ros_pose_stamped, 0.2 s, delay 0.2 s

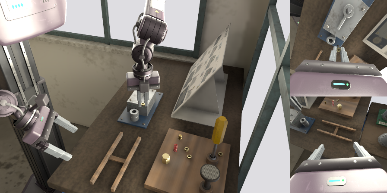R 328 -111 937, 52 44 -73, 64 -77 0, 98. L 381 185 917, 0 0 -100, 73 68 0, 12. Base. Camera 788 -380 1463, -46 66 -60, 82 58 0
right_pose: {position: {x: 0.3282, y: -0.1114, z: 0.9371}, orientation: {x: -0.874, y: -0.319, z: -0.345, w: 0.126}}
right_gripper: {position: 0.0983}
left_pose: {position: {x: 0.3805, y: 0.1850, z: 0.9169}, orientation: {x: -0.401, y: -0.916, z: 0.001, w: 0.001}}
left_gripper: {position: 0.0123}
base: {forward: 0.0000, left: 0.0000, turn_left: 0.000}

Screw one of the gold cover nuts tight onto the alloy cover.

right_pose: {position: {x: 0.3282, y: -0.1111, z: 0.9371}, orientation: {x: -0.874, y: -0.318, z: -0.345, w: 0.126}}
left_pose: {position: {x: 0.3189, y: 0.2018, z: 0.9237}, orientation: {x: -0.165, y: -0.986, z: 0.004, w: 0.002}}
left_gripper: {position: 0.0086}
